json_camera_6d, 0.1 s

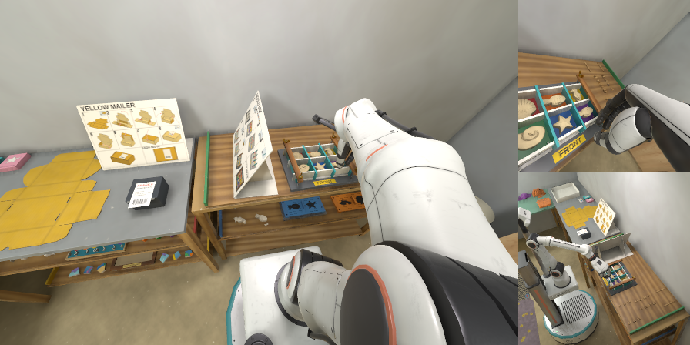R 330 -42 674, 3 63 78, 76 -52 39, 13, tips 21 49 177, 33 84 178, 9 84 178, -14 57 94, -31 55 84. Base. Camera 652, 0 -64 -76
{"arm": {"position": [0.330, -0.042, 0.674], "rotation": [-0.652, -0.574, 0.495, 0.757, -0.523, 0.391], "gripper": 0.013, "thumb": [0.021, 0.049, 0.177], "index": [0.033, 0.084, 0.178], "middle": [0.009, 0.084, 0.178], "ring": [-0.014, 0.057, 0.094], "little": [-0.031, 0.055, 0.084]}, "base": [0.000, 0.000, 0.000]}

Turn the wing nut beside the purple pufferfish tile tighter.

{"arm": {"position": [0.337, -0.043, 0.675], "rotation": [-0.774, -0.487, 0.405, 0.633, -0.623, 0.459], "gripper": 0.014, "thumb": [0.021, 0.049, 0.177], "index": [0.033, 0.084, 0.178], "middle": [0.009, 0.083, 0.178], "ring": [-0.015, 0.057, 0.093], "little": [-0.030, 0.055, 0.084]}, "base": [0.000, 0.000, 0.000]}
